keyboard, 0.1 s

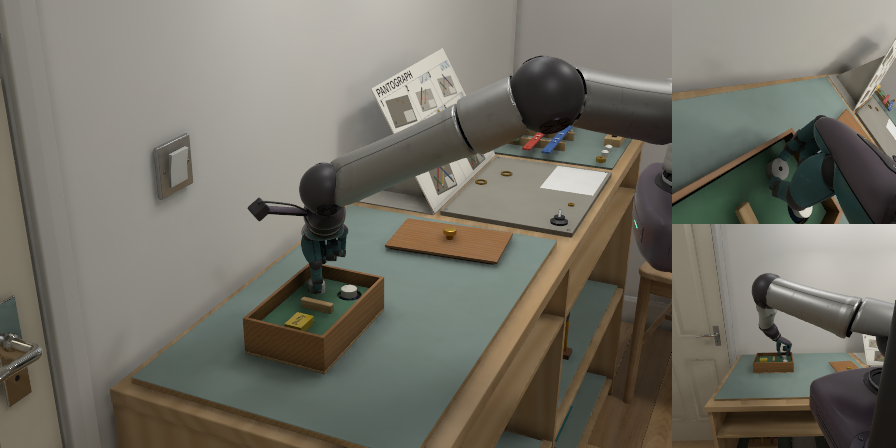R -46 696 1368, 1 100 0, -7 0 100, 12, tips 14 28 124, 15 66 125, 7 45 63, -10 43 56, -22 42 50. Base. Camera 768, -1 40 92, 100 2 0

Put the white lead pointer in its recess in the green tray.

> x2 thumb 0 -4 1 index 0 4 1
